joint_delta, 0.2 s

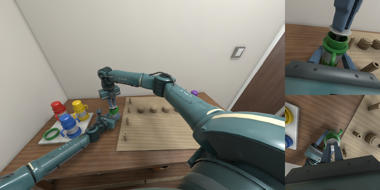R joints 86 22 -84 60 -95 92 34, 595 -161 947, 0 1 -100, 6 -100 -1, 12. L joints 62 5 -93 65 -16 -15 -95, 596 -159 863, 63 -71 -31, -75 -66 -1, 57. Torso joints 392. Base. Head -35 34. Camera 102 -51 1339, 68 -47 -56, -57 -82 0

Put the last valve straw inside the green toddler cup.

R494501498503498494503488 L500500500500500500500490 E500500
